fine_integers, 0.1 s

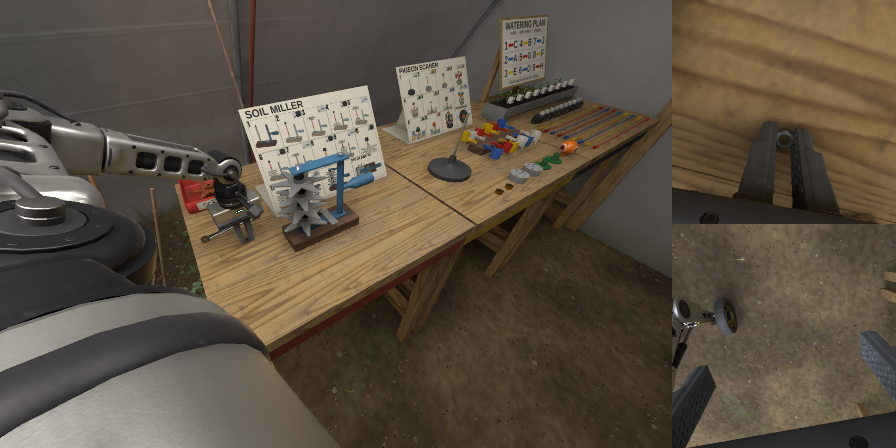R 160 -553 1091, 0 0 -100, 0 -100 0, 110. L 288 549 813, 0 0 -100, -98 18 0, 12. Base. Head 43 43. Camera 101 56 1297, 54 50 -68, 68 -74 0
16015,-55333,109064,31416,5,-2,11000,28789,54863,81309,-20132,24107,-43,1224,0,0,0,7418,7476

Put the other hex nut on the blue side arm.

16017,-55326,109066,31414,5,-2,11000,28758,54872,81388,-20130,24094,-27,29,-4,0,2,7402,7476
